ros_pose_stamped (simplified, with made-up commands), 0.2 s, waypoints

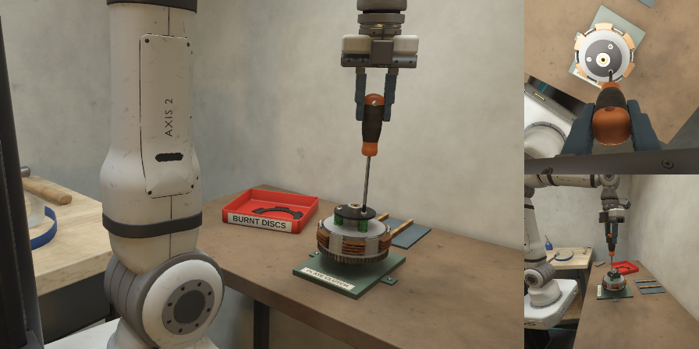R 441 3 292, 1 1 -100, 70 -71 0, 31. Camera -158 -445 384, 61 75 -26, 78 -63 2
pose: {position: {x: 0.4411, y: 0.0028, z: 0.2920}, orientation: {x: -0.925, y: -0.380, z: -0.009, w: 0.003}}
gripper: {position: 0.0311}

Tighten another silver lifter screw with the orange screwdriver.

pose: {position: {x: 0.4392, y: 0.0052, z: 0.2878}, orientation: {x: -0.996, y: 0.088, z: -0.005, w: -0.001}}
gripper: {position: 0.0002}
